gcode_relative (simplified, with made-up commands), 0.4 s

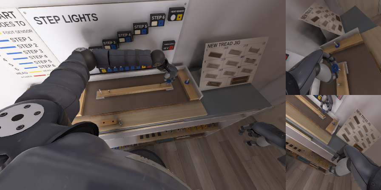R 397 -314 993, 0 0 -100, 84 55 0, 8, tips 15 30 125, 15 63 126, 6 43 74, -10 40 66, -21 39 59. L 588 81 969, 0 0 -100, -82 57 0, 24, tips 15 -27 124, 24 -66 125, 6 -66 125, -10 -43 56, -22 -42 51. Base. Head 26 56. Camera 114 31 1469, 50 25 -83, 44 -90 0

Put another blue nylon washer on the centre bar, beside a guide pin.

T1 G91 G1 X0.0 Y0.0 Z0.0 A0.0 B0.0 C0.0 S8.2
T2 G91 G1 X0.3 Y-0.7 Z-1.6 A0.0 B0.0 C0.0 S9.2
